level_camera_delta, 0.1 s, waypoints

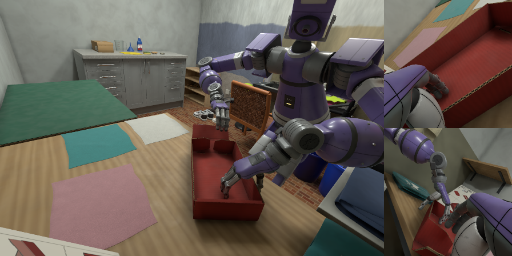R 155 334 651, 1 82 -58, 1 -58 -82, 54, tips 15 13 125, 21 82 125, 4 82 125, -12 82 121. L 180 387 381, 2 100 0, 100 -2 2, 85, tips 15 3 124, 21 -97 125, 4 -97 125, -13 -97 122. Base. Camera 406, 4 46 89, 100 -8 0

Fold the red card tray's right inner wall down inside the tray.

R499484490500501500499t499502500r500500500 L503506501501500497499t500499500i500499500m501503501r500500500 B500500500
